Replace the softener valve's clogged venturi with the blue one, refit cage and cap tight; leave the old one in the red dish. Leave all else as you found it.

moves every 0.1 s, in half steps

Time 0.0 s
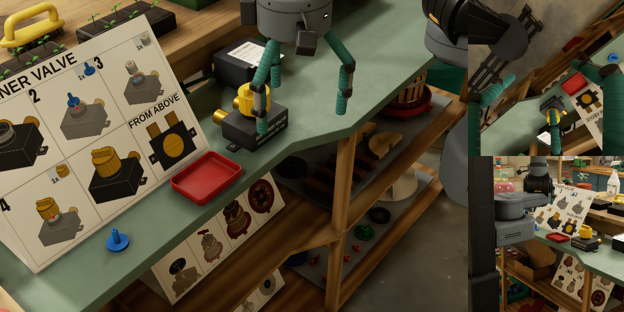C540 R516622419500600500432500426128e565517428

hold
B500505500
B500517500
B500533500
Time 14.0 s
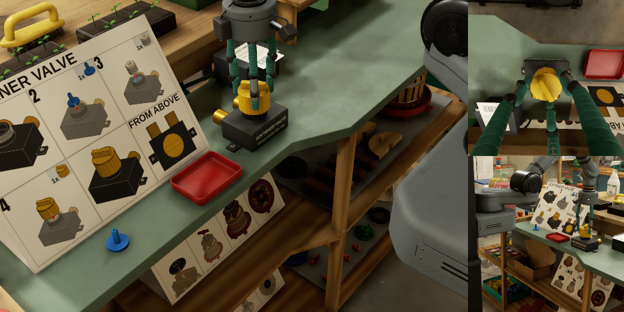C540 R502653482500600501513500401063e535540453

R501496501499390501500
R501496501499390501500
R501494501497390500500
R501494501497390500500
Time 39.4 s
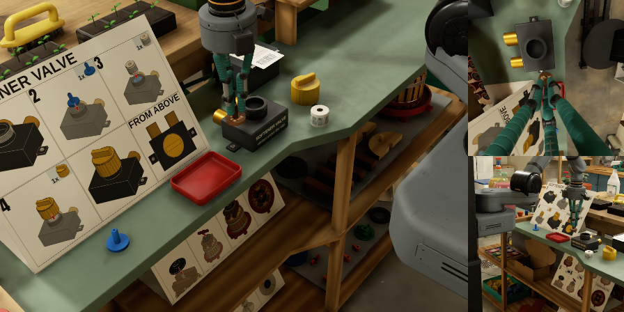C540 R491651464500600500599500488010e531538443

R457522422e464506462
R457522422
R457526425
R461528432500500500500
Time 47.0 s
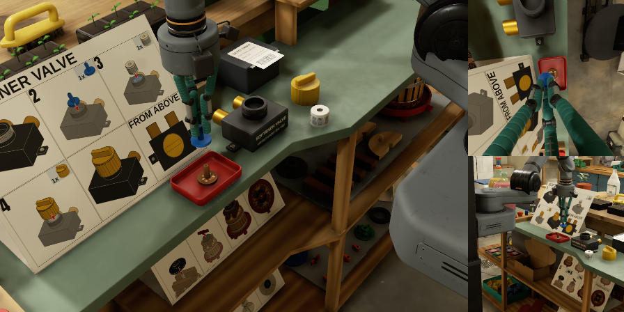C540 R477650453499600500599500488010e519540435

R567482582
R568482584
R568482584
R567486582
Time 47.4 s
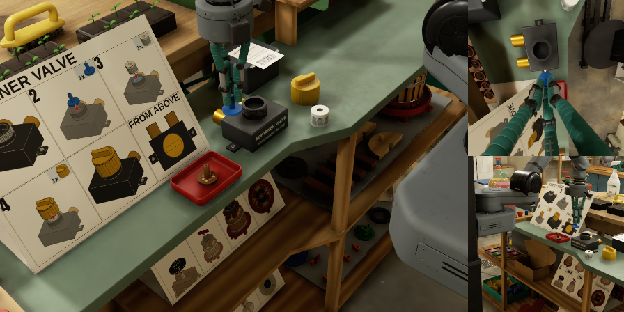C540 R492646471500600500599500488010e531537444

R563494578
R547514558
R529530536
R511524514
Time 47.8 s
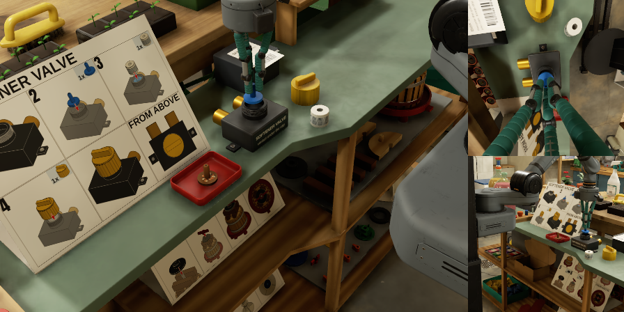C540 R502649482500600499599500488010e537539452

R503508503
hold
hold
hold
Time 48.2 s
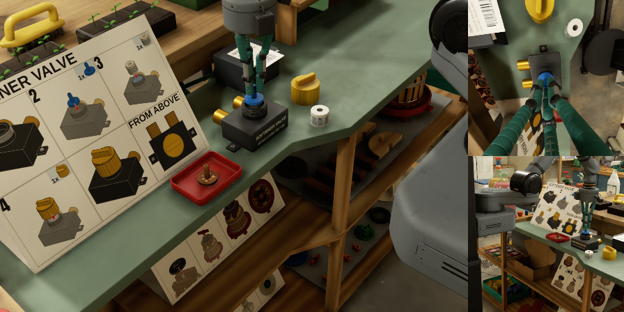C540 R502650482500600500599500488010e537540453

R499504499
R500514497
R501522499
R500524500
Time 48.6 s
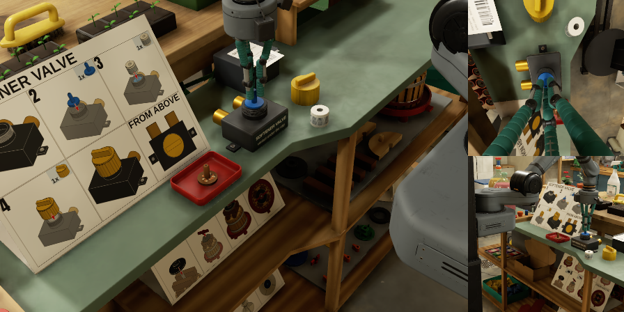C540 R502653482500600500599500488010e536541453

R500524500
R500514500
hold
hold
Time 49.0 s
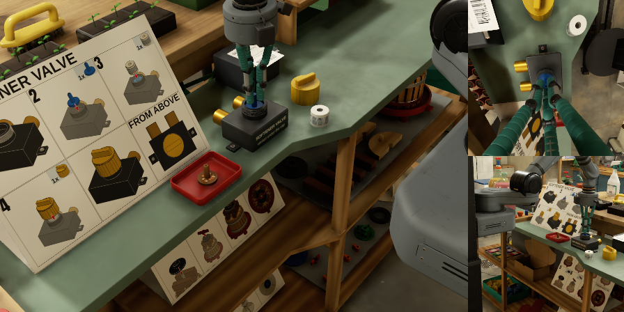C540 R502655482500600500599500488010e535542454

R500506500500500500517
hold
hold
hold
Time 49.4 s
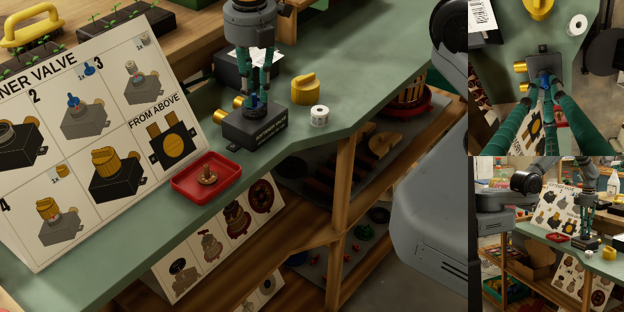C540 R502656482500600500599500488027e535542454

hold
hold
R499486501
R499462501
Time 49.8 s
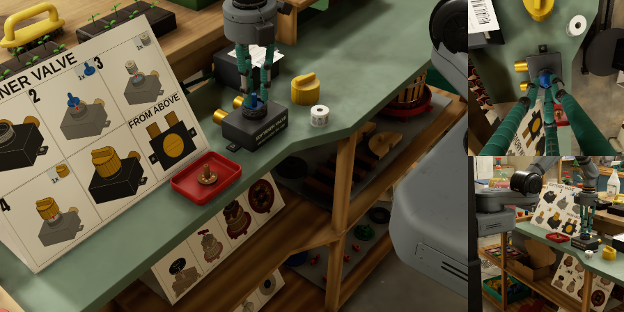C540 R501653482500600500599500488027e536542454

R510440502500506500534
R530432505500518500500
R553456510499524499500
R576500513499526499500
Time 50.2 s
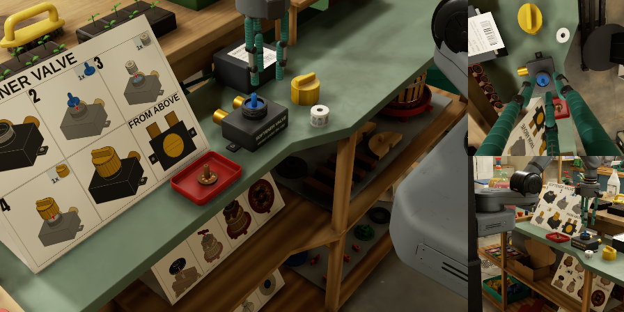C540 R510643483500600501597500475048e543534451

R589532515499526499500
R590542514500524500500
R587546514500524500500
R582550514500524500500
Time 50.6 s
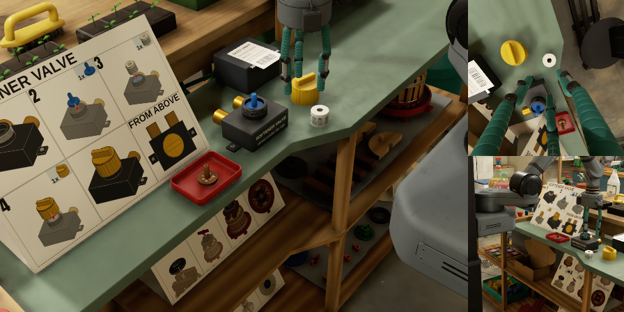C540 R529652486500600500590500457062e553534456

R563552512500518500500
R539550507500510500500
R518536502
R504516499
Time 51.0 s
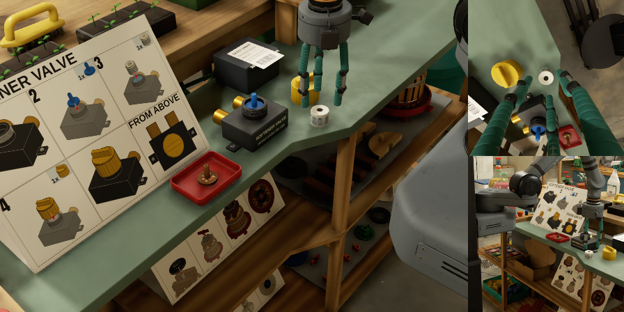C540 R537662488499600500587500451061e556538461

hold
R500500500
hold
R500512500
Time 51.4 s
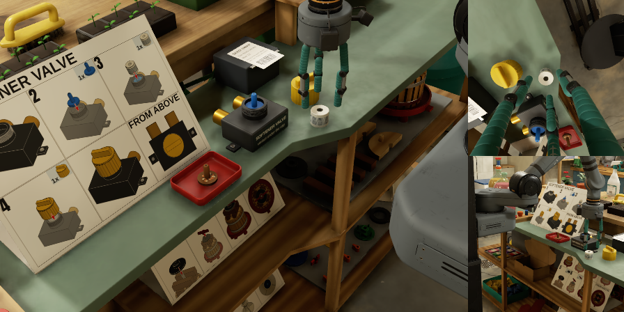C540 R537662488500600500587500451061e556539462

R501532501
R501546501
R501546501
R500534500500500500500
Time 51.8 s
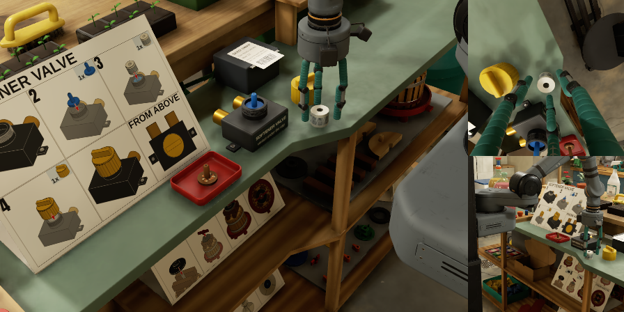C540 R537671488500600500587500451061e553545465

R500514500
hold
hold
R500500500500500500460
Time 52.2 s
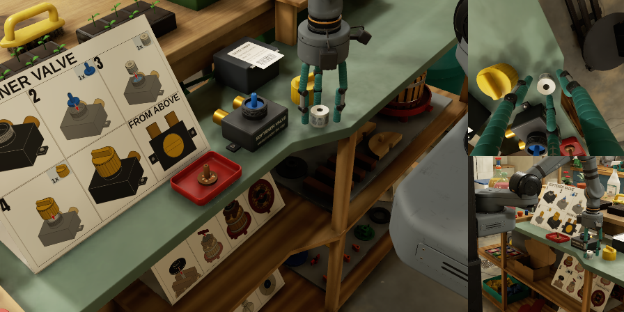C540 R537672488500600500587500452061e553546466

R500500500500500500460
R500500500500500500460
R500500500500500500460
R500500500500500500460
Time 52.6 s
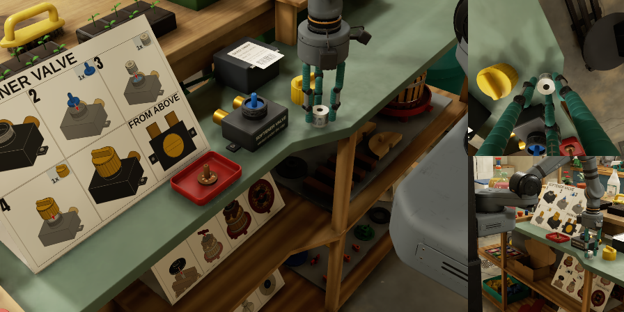C540 R537672488500600500587500452037e553546466

R500500500500500500460
hold
hold
hold
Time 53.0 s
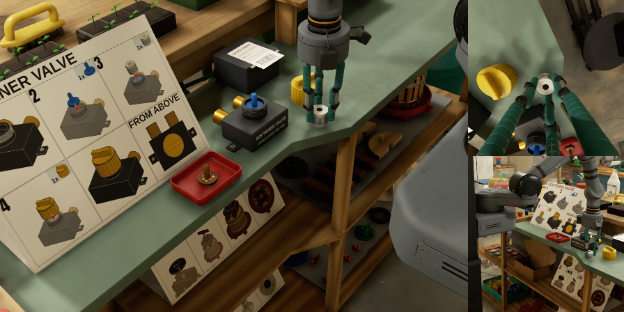C540 R537672488500600500587500452036e553546466

hold
hold
hold
R497474500500498500500
R487446498500496500500
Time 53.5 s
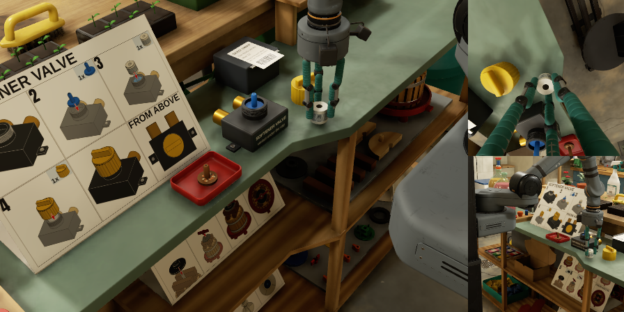C540 R536668488500600500588500452035e553544465

R469428493500488500500
R449424490499480499500
R431428488499476499500
R420434488499474499500
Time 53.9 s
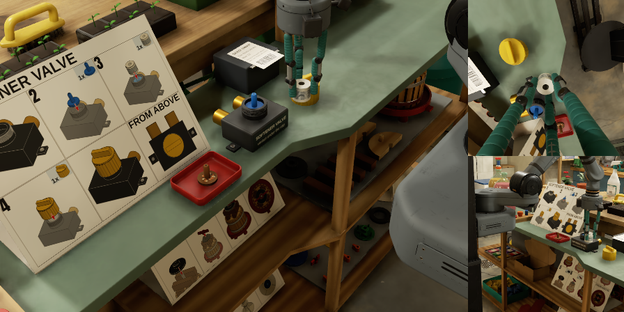C540 R527654486500600500593500464035e552536457

R417438488500474500500
R415442486500474500500
R415456486500476500500
R421478487500478500500
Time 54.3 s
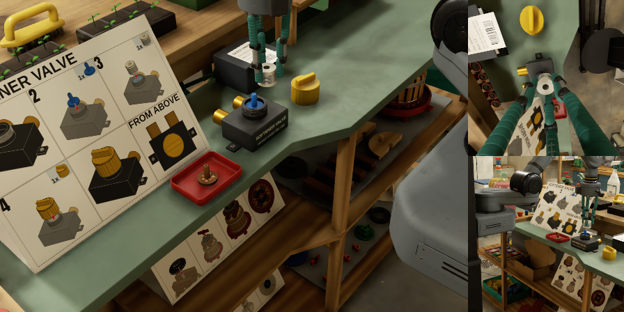C540 R507641483500600500599500484035e544534451

R448512492499486501500
R477536497
R494530500
R500512500501500501500
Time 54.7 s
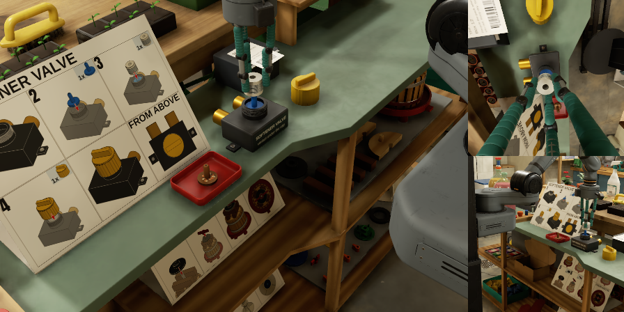C540 R502646482500600499599500488035e538538452

hold
hold
hold
R500504500
R500514500
